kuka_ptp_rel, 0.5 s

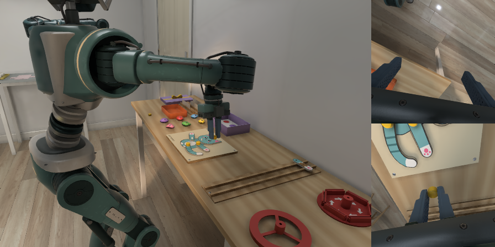R joints 89 59 -104 116 -99 87 -17, 387 -285 96, -6 -17 -98, 97 -26 -1, 17. L joints 34 108 -26 115 107 -92 17, 309 460 267, 0 0 -100, 0 100 0, 110. Torso joints 386. Base. Camera -223 -841 469, 60 71 -37, 77 -64 1

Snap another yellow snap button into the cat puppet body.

R: PTP_REL {A1 -3.67, A2 -20.91, A3 2.43, A4 -13.50, A5 1.13, A6 0.19, A7 7.61}
R: GRIP(0.3)
L: PTP_REL {A1 0.03, A2 0.03, A3 0.01, A4 0.05, A5 0.03, A6 -0.01, A7 0.03}
